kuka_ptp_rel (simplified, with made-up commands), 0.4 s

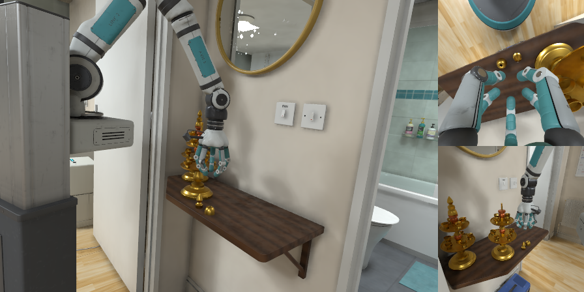R joints 39 23 126 1 31 -33, 388 -258 148, 1 1 -100, 99 -11 0, 45, tips 0 -30 146, 29 -9 147, 18 25 146, -18 24 146, -29 -9 147. Torso joints 732. Base. Camera -397 -694 384, 87 46 -16, 48 -87 9

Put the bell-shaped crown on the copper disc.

PTP_REL {A1 3.17, A2 11.31, A3 -1.68, A4 -0.71, A5 -9.48, A6 -10.76}
GRIP(45.1)
